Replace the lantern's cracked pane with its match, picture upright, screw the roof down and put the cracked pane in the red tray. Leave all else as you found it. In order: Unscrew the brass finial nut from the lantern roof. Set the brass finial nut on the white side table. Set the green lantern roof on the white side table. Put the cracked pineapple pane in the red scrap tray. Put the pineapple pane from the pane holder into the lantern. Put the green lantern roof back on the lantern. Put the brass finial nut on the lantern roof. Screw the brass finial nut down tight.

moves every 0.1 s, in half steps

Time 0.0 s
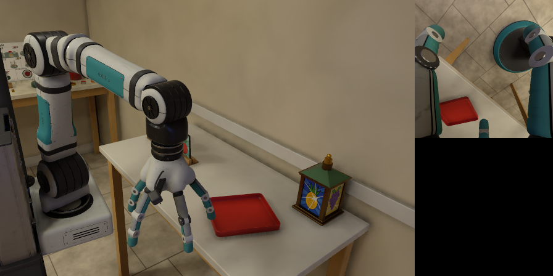C525 R482613393500600500450500587158t500410647i585472647m553573647r447573647l415472647e405543459

hold
Ri502499499l498499499
Ri510497495l490497495
Ri519494490l481494490
Ri518494489l482494489
Ri517495487l483495487
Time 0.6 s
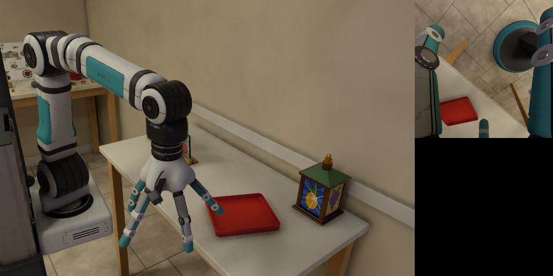C525 R482613393500600500450500587158t500410647i604466637m553573647r447573647l396466637e405543459

Ri509497492l491497492
Ri509497492l491497492
hold
Ri504499496l496499496
R500496500
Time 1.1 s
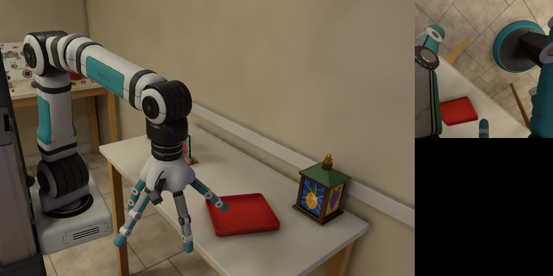C525 R482613393500600500450500587158t500410647i613463629m553573647r447573647l387463629e405543459

R500490500e500490500
R500480500e500478500
R499470502e500468500
R499462502e500462500
R500452500e500458500
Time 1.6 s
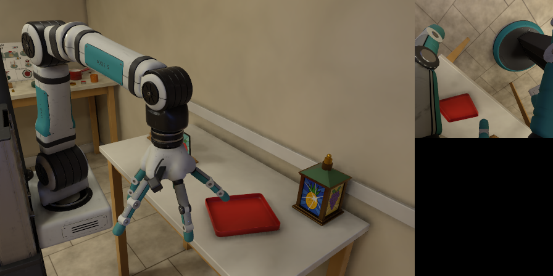C525 R482605393500600500450500587158t500410647i613463629m553573647r447573647l387463629e405537459

R498444499e500456500
R498448499e500456500
R500454500e500456500
R500458500e500456500
R500456500e500456500
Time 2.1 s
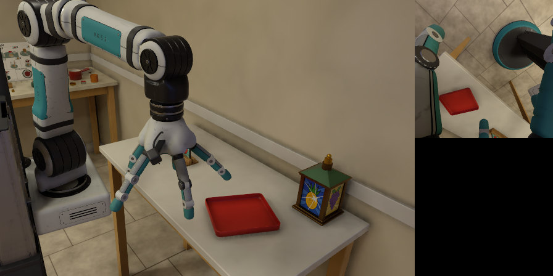C525 R482592393500600500450500587158t500410647i613463629m553573647r447573647l387463629e405526459

R499456502e500456500
R499454502e500456500
R500454500e500456500
R500454500e500456500
R500458500e500456500
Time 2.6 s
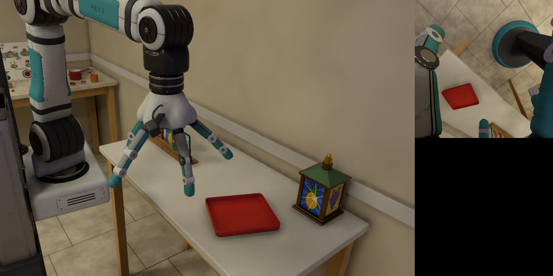C525 R482580393500600500450500587158t500410647i613463629m553573647r447573647l387463629e405514459

R500458500e500456500
R500456500e500456500
R499454502e500456500
R499456502e500456500
R500456500e500456500
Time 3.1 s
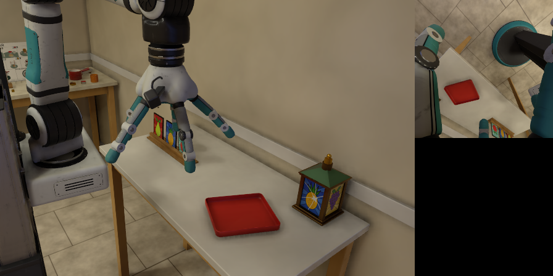C525 R482569393500600500450500587158t500410647i613463629m553573647r447573647l387463629e405502459

R498456499e500456500
R498456499e500456500
R499454502e500456500
R499456502e500456500
R500460500e500456500
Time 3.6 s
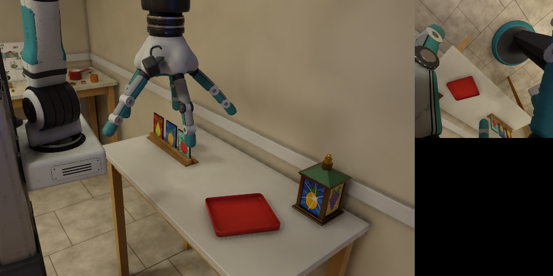C525 R482557393500600500450500587158t500410647i613463629m553573647r447573647l387463629e404491459

R500466500e500456500
R500474500e500466500
R499484502e500480500
hold
hold
hold
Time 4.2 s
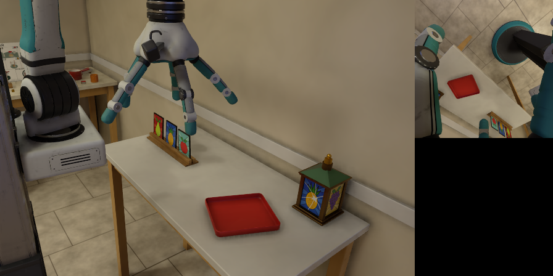C525 R482553393500600500450500587158t500410647i613463629m553573647r447573647l387463629e405483459

hold
B502499500
B509497500
B521494500
B533490500
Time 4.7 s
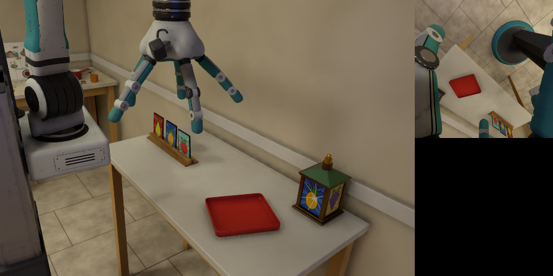C525 R486552394501600500450500587158t500410647i613463629m553573647r447573647l387463629e408483460

R512502503 B542487500
B548485500
B550484500
B548484500
B543486500
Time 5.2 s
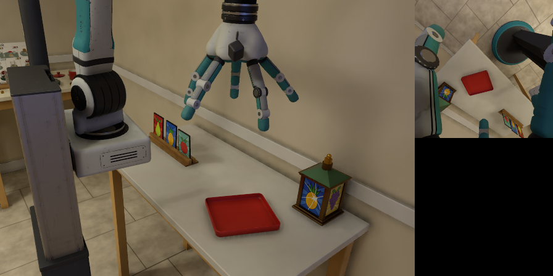C525 R511553400500600500450500587158t500410647i613463629m553573647r447573647l387463629e434483466

B536489500
B526492500
B513496500
hold
hold
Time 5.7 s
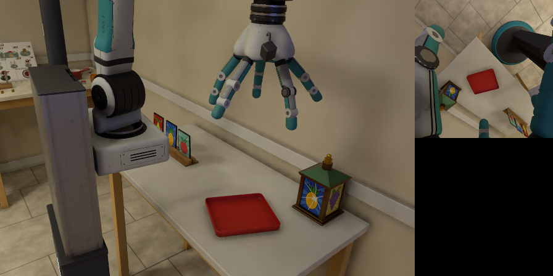C525 R523553402500600500450500587158t500410647i613463629m553573647r447573647l387463629e446483468

hold
hold
hold
hold
hold
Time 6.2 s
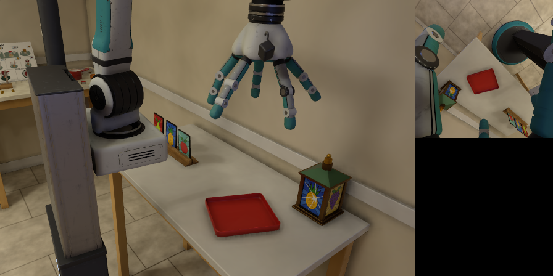C525 R523553402500600500450500587158t500410647i613463629m553573647r447573647l387463629e445483468

hold
R507506510500508500500t500502500m499498500r501498500
R520514524500518500500t500506500m497496500r503496500
R539526546500530500500t500509500m495493500r505493500
R553536563500540500500t500510500m494492500r506492500
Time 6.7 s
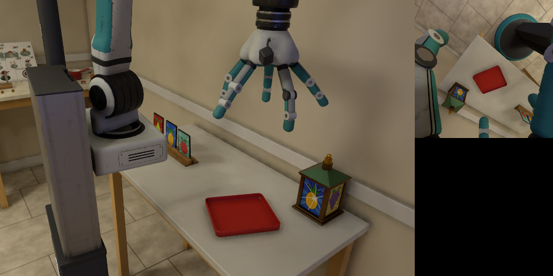C525 R528557409500600500465500594148t500418647i613463629m548566647r452566647l387463629e446483468

R560544573500548500500t500509500m494492500r506492500
R562544574501550498500t500507500m494492500r506492500
R563544576501552498500t500505500m494492500r506492500
R563544576500552500500t500505500m494491500r506491500
R563544576500552500500t500506500m494491500r506491500
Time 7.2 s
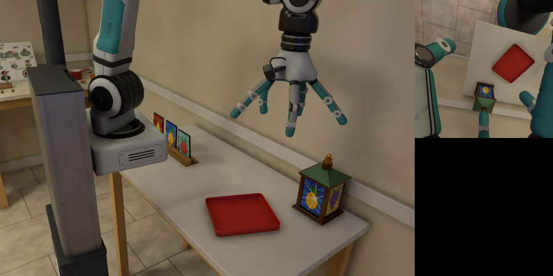C525 R545569429499600499511501599119t500429647i613463629m539553647r461553647l387463629e453484468

R563546576501552498500t500507500m494491500r506491500
R563546576502552499500t500508500m493491500r507491500
R563544576502552499500t500508500m493491500r507491500
R562544574501552498500t500508500m493491500r507491500
R562544574501552498500t500508500m493491500r507491500
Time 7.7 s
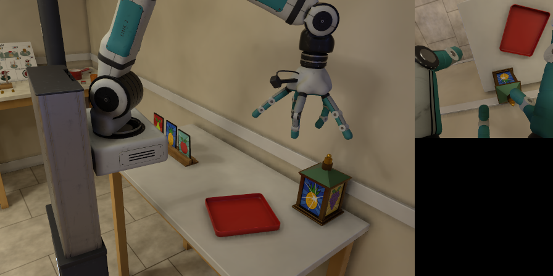C525 R562581450499600499556501583089t500442647i613463629m529540647r471540647l387463629e466487468

R562544576501552498500t500508500m493491500r507491500
R563544576501552498500t500509500m493490500r507491500
R563544576501554498500t500510500m493490500r507490500
R563546576501554498500t500511500m493490500r507490500
R562546576502552499500t500511499m496495499
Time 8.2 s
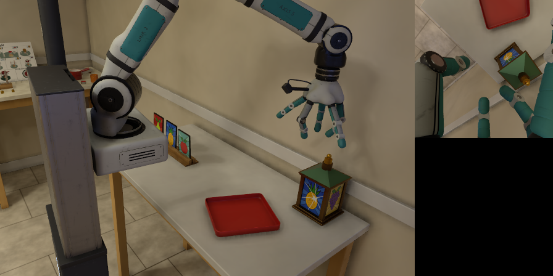C525 R580594471499600499588501547055t500457647i613464629m519526647r481526647l387463629e482495472

R560544573502552499500t500511499m496495499r504495499
R560544573501552498500t500511500m497496500r503496500
R560544573501550498500t500511500
R558546573501550498500t500502499i499500501m498497499r502496499l501500501
R557546570501550498500t500509496i496501504m494491496r506491496l504501504
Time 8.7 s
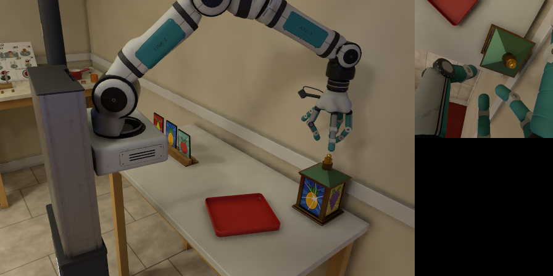C525 R596606490499600499600501502037t500470646i613464629m515521646r485520647l387464629e499507480

R555548568501548498500t500503501i500500501m500499500r500500499l500500501
R549546560502544499500t500502500i499500500m499498499r501499499l501500500
R535536543502534499500t500507497i498501502m497495497r503496497l502501502
R520522524501522498500t500500501i502499498m502503501r498503501l498499498
R507508510501510498500t500498502
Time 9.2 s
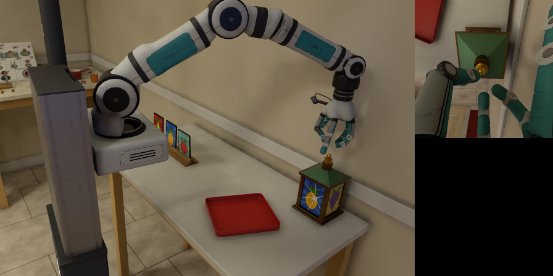C525 R606616502499600500596500472025t500478644i610464632m512516644r488516644l390464632e510521486

Ri503499497l497499497
R498498499
R499498498500500500500l499500499
Ri502499498
hold
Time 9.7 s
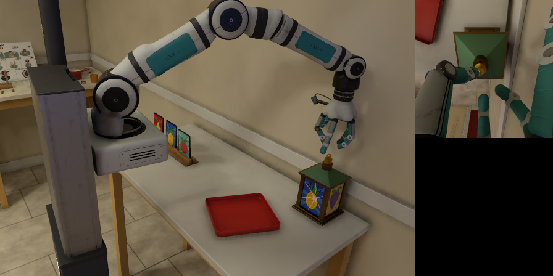C525 R606616503500600500596500471036t500474647i612464630m515521646r485521646l389464631e511521486

hold
Ri501500499
R496498499
R494496498
hold
hold
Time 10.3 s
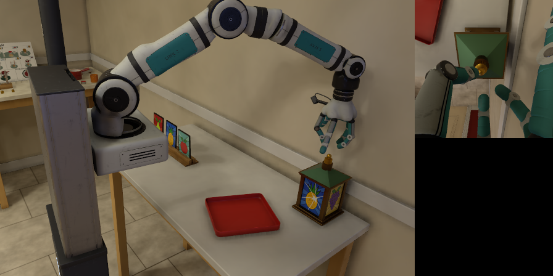C525 R606616503500600500596500471036t500474647i611464631m515521646r485521646l389464631e510521486

hold
R499506498
R497518497
R495534496
R493546494
R493552494
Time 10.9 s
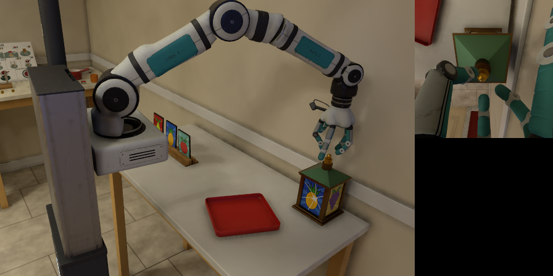C525 R605623502500600500596500471036t500474647i611464631m515521646r485521646l389464631e512523486

R495548496
R497534497
R497518497t500502500m499499500r500500501
R498506499t500505500m497497500r502497500
R498502499t500505500m497496500r503496500
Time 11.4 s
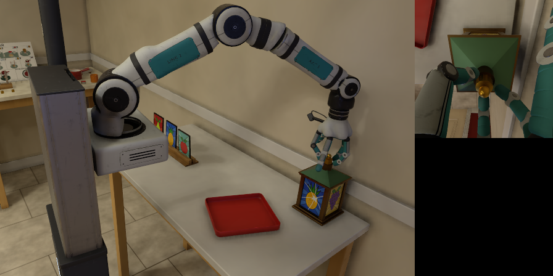C525 R605631501500600500596500471033t500476647i611464631m514520646r485520647l389464631e513526486

R498500499t500505500m497496500r503496500
Rt500505500m497496500r503496500
Rm497496500r503496500
Rt500502499i501500499m499498499r501498499l499499498
R498496499t500508495i499500501m496494496r504495496l501500501
R498492499t500514491i496501504m493490493r507491493l504501503
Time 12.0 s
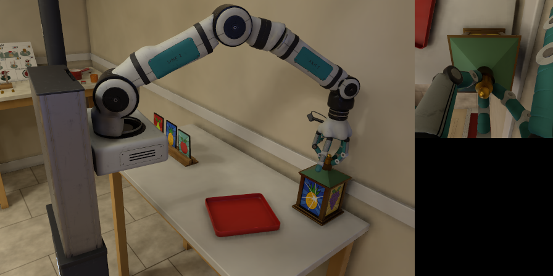C525 R605631502500600500596500471021t500482647i611464631m511515646r489515646l390464632e514526486

R498488499i494502505l505502505
R498484499t500515491i493502506m492489492r507490493l506502505
R498482499t500516490i494502505m491487491r508489492l506502505
R498482499i494502504r509489492l506502505
Rt500518489i497501502m490486490r510489492l503501502
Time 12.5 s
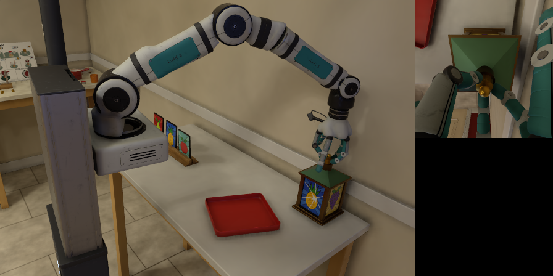C525 R605631501499600500596501471020t500483646i603466638m511515646r489514645l397467638e513525486

Ri497501502l502501501
Ri496501503m490485490r509490493
Rm493489492r507490493l503501502
R498500499500502500500t500510494i498501501m494492495r505493495l503501502
Rt500504498i501500499m498497498r502498498l501500500
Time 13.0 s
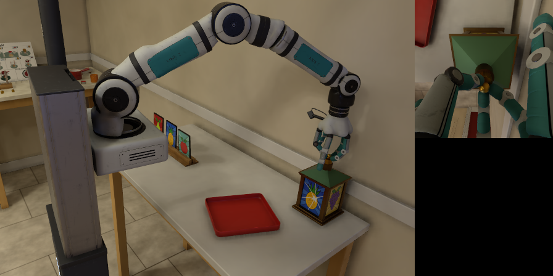C525 R605629501500600500596500470012t500487644i597468642m508512644r492511643l402468641e513524486

R498500499500504500500t500500499i504499497m500501500r500501500l498499499
Rt500499500i504499497m501501500
R498500499500504500500r499501500
R498500499500506500500t500499499i504498497m501502500r499502500
R498502501500508500500t500497500i504498497m503503501r498503501l499500499
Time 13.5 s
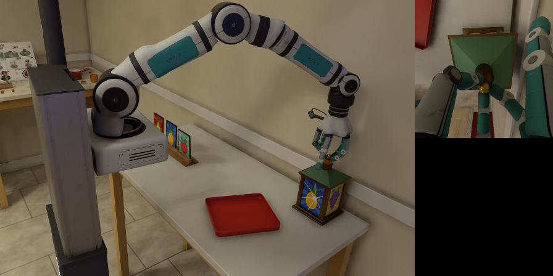C525 R605629501501600500594499467015t500485644i594469644m509513644r491513643l400467640e513524486

R498506499500508500500t500496500m504505501
R498510499500506500500t500498500m502503500r499501500l498499498
R498510499500506500500t500499500m500501500
R498508499m499499500l497499498
R498504499500502500500t500501500
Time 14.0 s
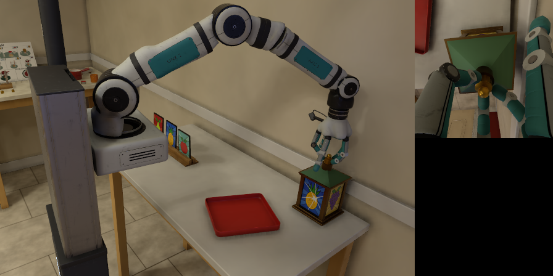C525 R605631502500600499592499462023t500481644i594469643m511517644r488515644l403468642e513525486

R498500499t500502500r502498499
Rl496499497
Rt500496502i518494486m502502502r498504502l486496488
Rm500499502
hold
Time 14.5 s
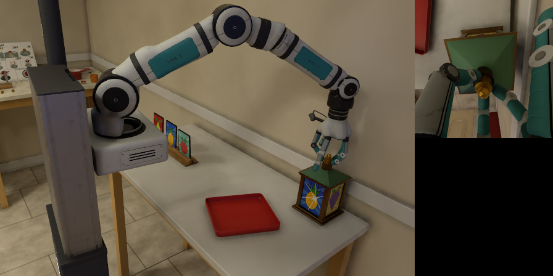C525 R605631502500600499592500461027t500478646i606465635m512517646r487518646l394466636e513526486

Ri507498494m498496500
Rt500504498i502500498m498497498r502497499l495498496
Rt500501500i502500498m499499500r500500501l495498495
Rt500504501i501500499r502497501
Rm500501500r502497501
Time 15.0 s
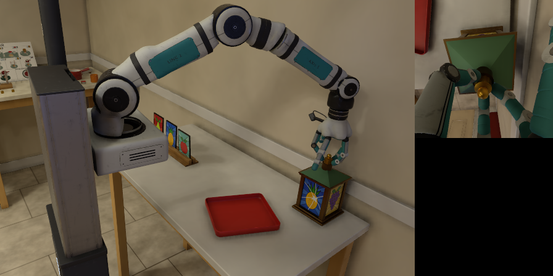C525 R605631502500600499592500461025t500479646i612463629m511515647r487518647l388464630e513526487

Rt500504500r503496500l499500499
Rt500502498i499500501m498496498r501498498l501500501
Rt500505496i495502505m495493496r503496496l505501504
Rt500508495i494502505m494492496r504494496l506502505
Ri494502505r504495497l506502505
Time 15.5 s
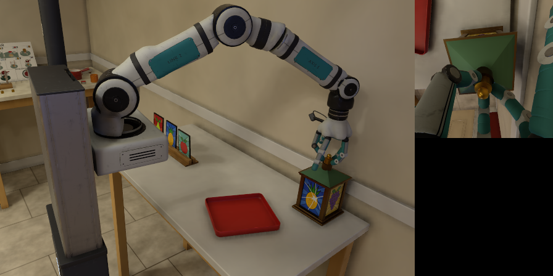C525 R605632502500600499592500461021t500481646i610464632m510514646r489516646l390464631e513526487

Ri494502505l506502505
Ri494502505l506502505
Ri494502505l506502504
Rl506502504
Rl506502504
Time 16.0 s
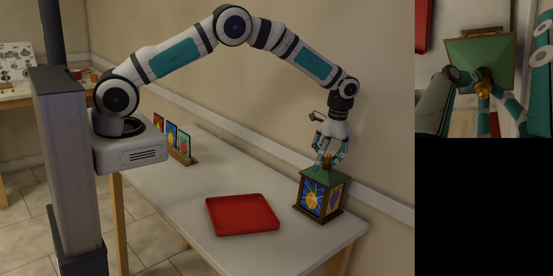C525 R605631502500600499592500461020t500481646i601467639m510514646r489515646l400467639e513526487

Rl507502504
R496496499500494500500l507502504
R496496499500456500500l506502503
R499496498500416500500l505502502
R499496498500396500500m495492496
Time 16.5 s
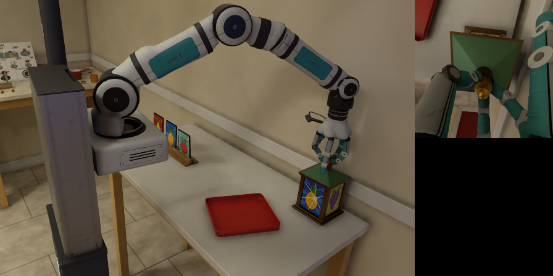C525 R605631502500600500600500491020t500481646i600468640m510514646r489515646l409470644e513525486

R499498498500392500500t500510495m494491495r505494496
R499498498500392500500t500511494m494490494r506493496
R499496498500392500500
R499496498500392500500
R499496498500392500500m494491494r505494496
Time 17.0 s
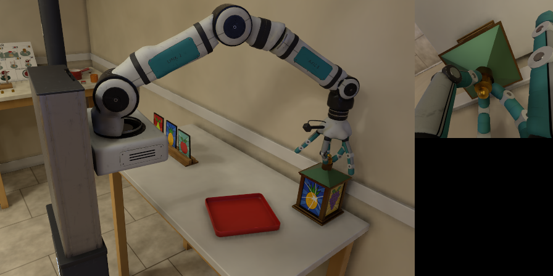C525 R605631502500600500562500578020t500481646i600468640m510514646r490515646l411471645e513525486

R499496498498392499500t500505497m497496497r502497498
R499496498498392499500t500499500m499500500r499500500
R498498499500414500500m500499500
R498498499500456500500t500499500m501500500r500501500
Rt500499500r500501500
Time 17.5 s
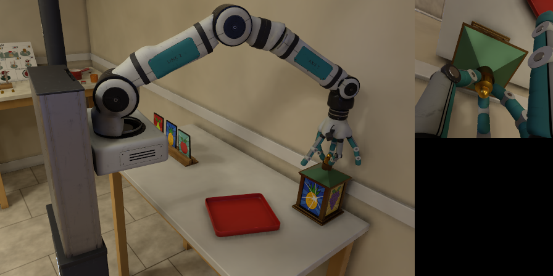C525 R605631502500600500489500599023t500480646i600468640m510516647r488515646l411471645e513526486

Rt500498500i502499499m502501499r499502500l497499499
Rt500498500m502501499r498502500
R498498499500524500500m502501499r499502500
R498498499500566500500l498499499
R496498499500598500500i505499496m501502500r499501500l489496493
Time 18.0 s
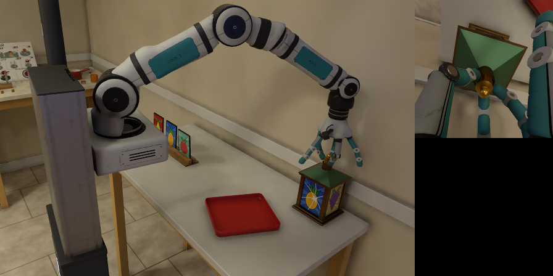C525 R605631502500600500501500600027t500478646i600467640m512517646r487517646l408470644e513526486

R496498499500608500500t500499501i505499497l485495491
R498498499500608500500i510497492m501501501l485495490
R498498499501608498500r499501501l490497492
R498498499501608498500l494498495
R498496499500608500500i505498495
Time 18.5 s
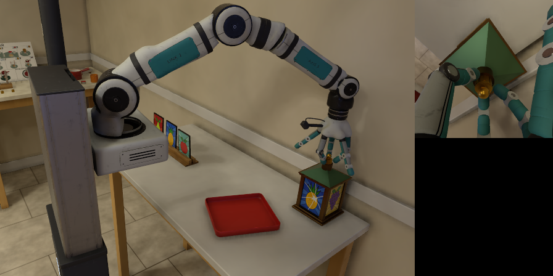C525 R605631502501600499589500546031t500477647i609465633m514519647r486519647l391464633e513525486

R499498498502608501500t500503500m498498500r501499500l496499496
R499498498500608500500t500506500m497495500r503496500
R497498497500602500500m497495500
R496498499501564498500t500504500m497496500r503496500
R498498499501516498500t500503498i499500501m498498498r502498498l497499497
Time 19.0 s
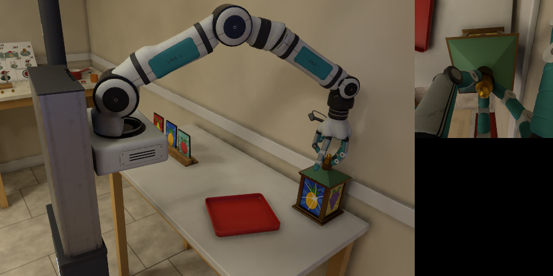C525 R605631502500600500593500462023t500481648i613463629m512515648r488516647l391464632e513525486

R498498499500460500500t500507496i495502504m495495496r503496497l499500499
R498498499500416500500t500506496i494502505m496496496l504501503
R498496499500396500500i494502505r503497498l505502504
R499496498500392500500t500508495i494502505m496494496r505496496l504501504
R499496498500392500500t500510495i494502505m495493496r506494496l502501501
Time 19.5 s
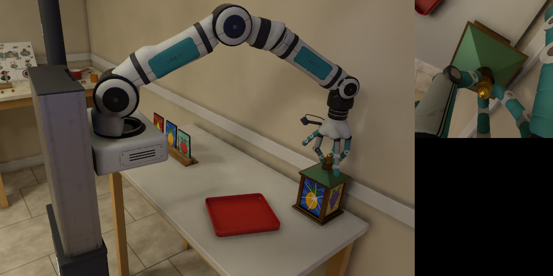C525 R605631502500600500598500520021t500482646i606465634m511515646r488515646l398467638e513525486

R498496499500392500500i494502504r505495496l501500501
R498496499500392500500i494502504l504501503
R498496499500392500500t500509495i494502504r505495497l505502503
R498496499500392500500t500504498i499500501m497497498r502497499l502501501
R498496499500390500500t500499500i504499498m501500500r500499500l497499498
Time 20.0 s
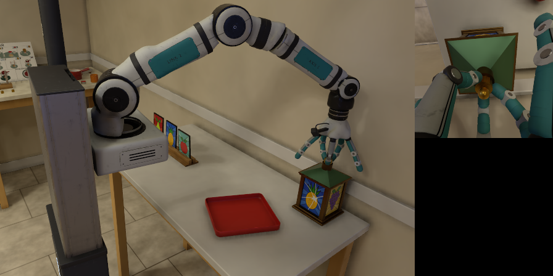C525 R605631502500600500528500596021t500482646i598468641m511515646r488515646l403469642e513526486

R498496499500438500500m501500500r500501500
R498496499500524500500m501501500
R498498499500586500500t500500499r500501500
R498498499500606500500t500499500m501502500r499501500l500500499
R498498499500608500500t500497500r498502500l499500499
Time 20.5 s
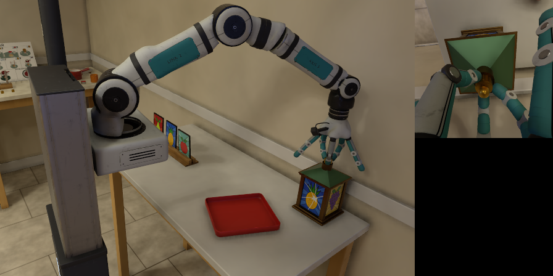C525 R605631502500600500539500592024t500480646i602467638m512516646r488516646l399467639e513526486

R498498499500608500500l500500499
R498498499500608500500i501499498m501501500r500501500l498499498
R496498499500608500500t500499500i506498495m501501500r500501500l494498495
R496498499500608500500t500502500i511496491m498499500r501499500l488496491
R498498499500608500500t500504500m497496500r502497500
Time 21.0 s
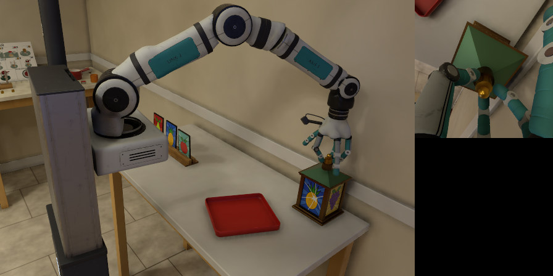C525 R605631502500600500600500508028t500478646i608465634m513518647r487518646l393465634e513525486

R498498499500602500500t500504500
R499498498500564500500t500504500m498497500r503497500
R499498498501516498500t500502499m498498499r501499499
R498498499501460498500t500506496i498501502m496496496r503496497l504501503
R496498499500416500500t500510494i494502505m494493495r504493496l506502505
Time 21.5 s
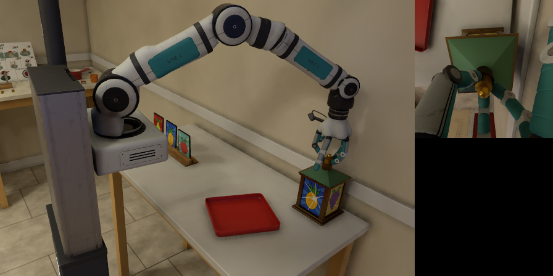C525 R605631502500600500596500473021t500481646i612463630m511515646r489515646l388464630e513525486

R496498499498396499500l506502505
R499496498500392500500i494502505m496492496l506502505
R499496498500392500500i494502505l506502505
R499496498500392500500i494502505l506502504
R498496499500392500500i494502504l506502504
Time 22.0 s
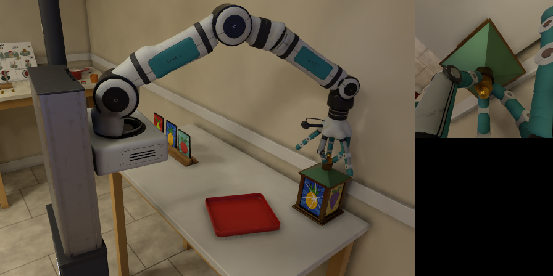C525 R605631502500600500577500564020t500482645i603466637m510514646r489515646l398467638e513525486

R498496499500392500500i494502504l506502504
R498496499498392499500t500504498i499500501m498497498r502497498l501500501
R498496499498390499500t500499500i504499497m500501500r501500500l496499498
R498496499500438500500r500501500
R499498498500524500500m501500500r499501500
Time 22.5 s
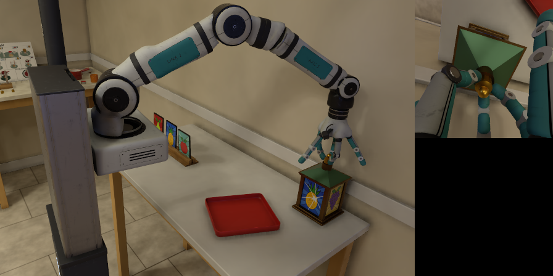C525 R605631502500600500500500600022t500480646i600467640m511516646r489515646l398467638e513525486

R499498498500586500500t500500499i502499498m501500500
R498498499500606500500t500499500i502499499m501501500r499501500l499499499
R498498499501608498500t500498500i502499499m501502500r499501500
R496498499501608498500i503499498m500502499
R496498499500608500500i504499497m501502500r499501500l499500499
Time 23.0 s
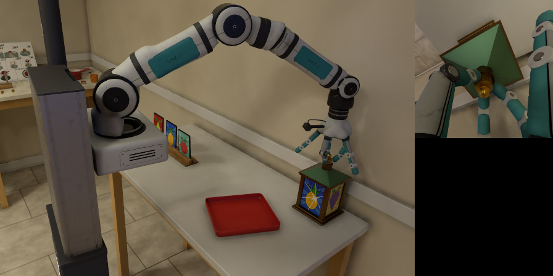C525 R605631502501600500571500570026t500479646i600467640m512517646r488517646l397466637e513525486

R498498499502608501500t500499500i507498494r499501500l495499496
R498498499500608500500t500500501i512496490m500499501r501499501l491497492
R498498499500608500500t500503501m498496500r502497500
R498498499500602500500m497496500r503496500
R498498499501564498500m499498500r501499500
